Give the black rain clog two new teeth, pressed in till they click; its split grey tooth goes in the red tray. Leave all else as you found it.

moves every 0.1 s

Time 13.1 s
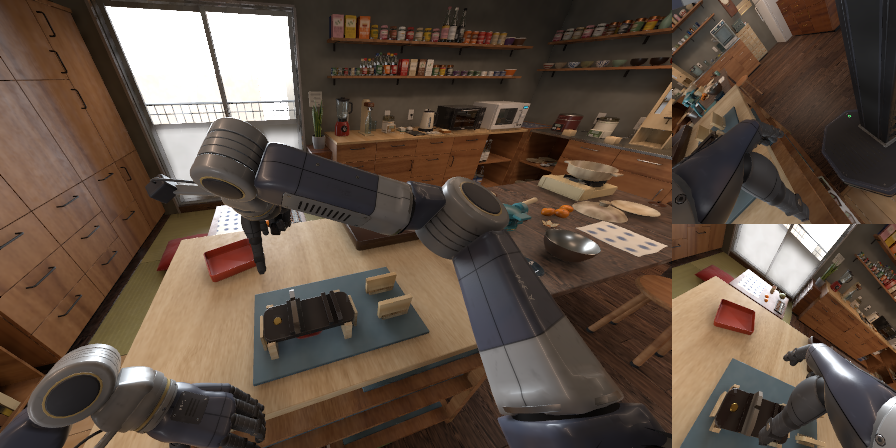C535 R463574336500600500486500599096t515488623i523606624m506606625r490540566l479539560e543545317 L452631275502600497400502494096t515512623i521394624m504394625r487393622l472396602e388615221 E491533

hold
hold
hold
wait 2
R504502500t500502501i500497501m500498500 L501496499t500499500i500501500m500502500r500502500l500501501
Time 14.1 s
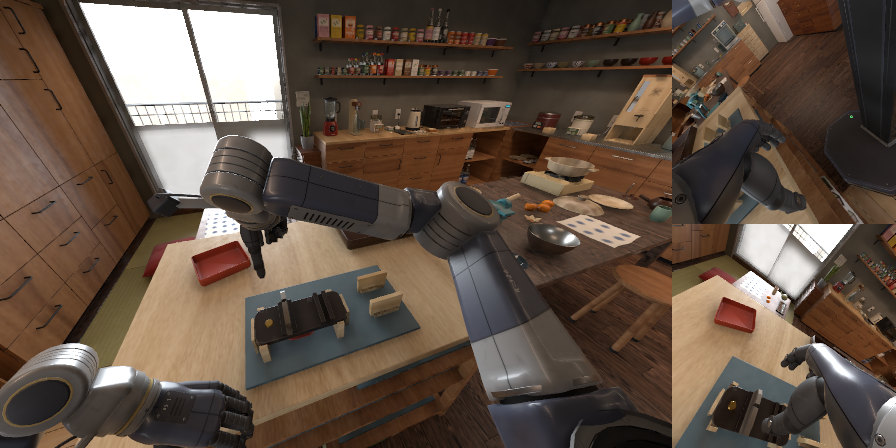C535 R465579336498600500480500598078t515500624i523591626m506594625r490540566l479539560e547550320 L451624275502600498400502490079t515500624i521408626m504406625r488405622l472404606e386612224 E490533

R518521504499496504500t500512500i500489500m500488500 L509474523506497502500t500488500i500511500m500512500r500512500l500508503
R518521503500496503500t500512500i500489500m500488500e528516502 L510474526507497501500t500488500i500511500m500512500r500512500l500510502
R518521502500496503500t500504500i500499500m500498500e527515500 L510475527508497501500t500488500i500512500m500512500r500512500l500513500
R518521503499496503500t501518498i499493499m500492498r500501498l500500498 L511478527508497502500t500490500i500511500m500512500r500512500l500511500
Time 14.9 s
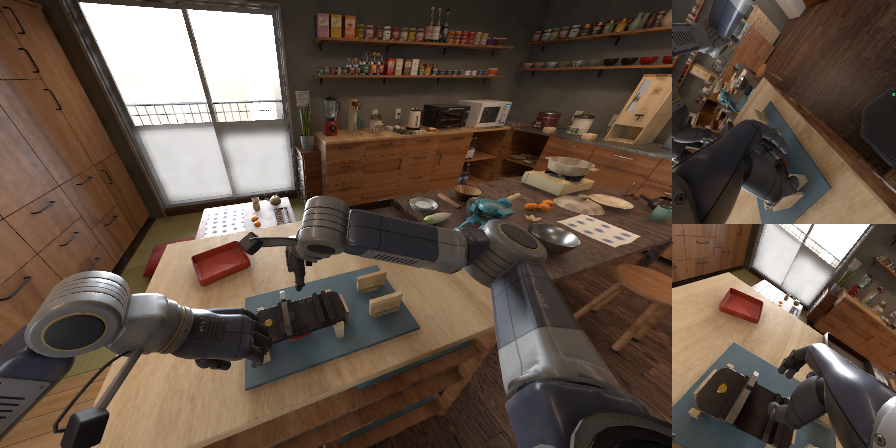C535 R479599339488599497469499595045t515518624i524577626m506578625r490541566l479539560e571566319 L459608300495598520402499482034t515478624i521430626m504429625r488428622l472427609e381597252 E490533

R517521503499496503500 L509501527508497501500t501489498i500506499m500503499
R517521503500496503500t500499500e528520489 L509502527508497502500t500499500i500499500m500501500
R518521504500496503500e527520487 L510502527508497502500m500499500
R517521503500496504500e524519486 L510501527508497502500m500499500
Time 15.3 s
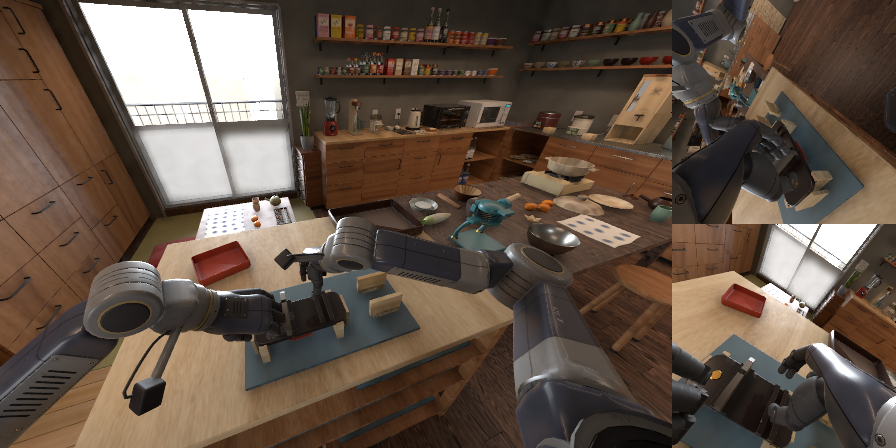C535 R487609341483598496463498593046t515516624i524577626m506578625r490540566l478539560e583576314 L463609313492595531403499477029t515474624i521431625m504430625r488429622l472427609e384596259 E490533

R516520502500497503500e522519486 L510501527508497502500i500499500m500499500
R512514502500498502500 L510501527508497502500t500501500
R507508501 L509501526508497501500
R503503500500499501500 L509501526508497501500e508497514
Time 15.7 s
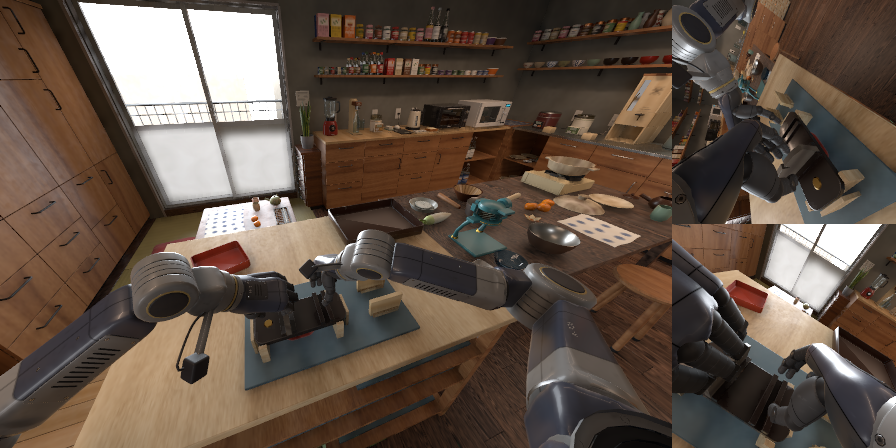C535 R491615342480598495460496592046t515516624i524577626m506578625r490540566l478539560e589582309 L467609326488590541404499472032t515476624i521430625m504430625r488429622l472427609e387595267 E490533

L509501525507497502500
L506501518505498501500
L504500509503499500500
L502499503502499500500
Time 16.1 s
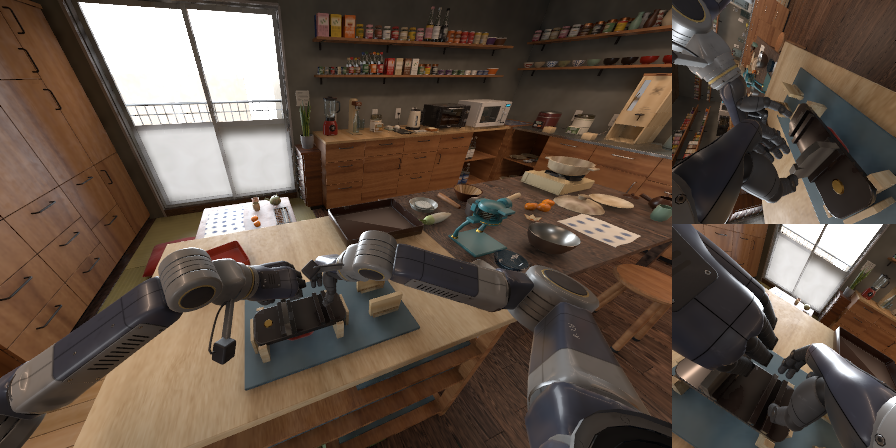C535 R492615342479598495459496591046t515516624i524577626m506578625r490540566l478539560e590582309 L470610334485587547405500469032t515476624i521430625m504430625r488429622l472427609e390594271 E490533

hold
L500500499
hold
hold
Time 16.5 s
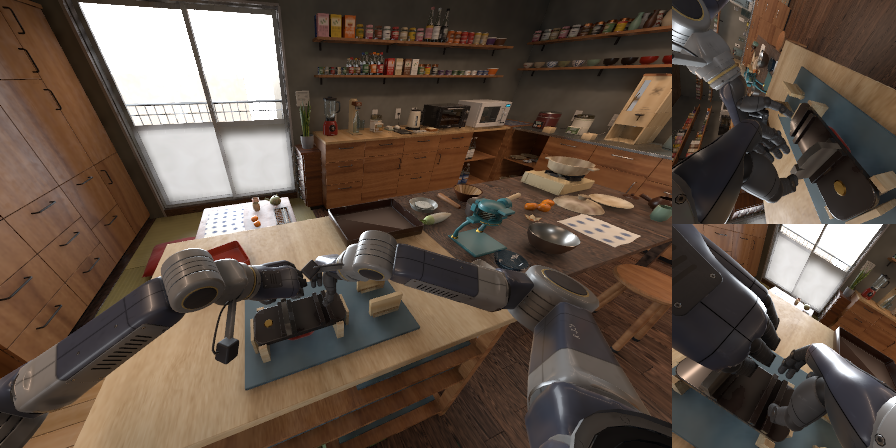C535 R492615342479598495459496591046t515516624i524577626m506578625r490540566l478539560e590582309 L470610335484587547405500469032t515476624i521430625m504430625r488429622l472427609e390594271 E490533

hold
R501499498 L499499499
hold
hold
hold
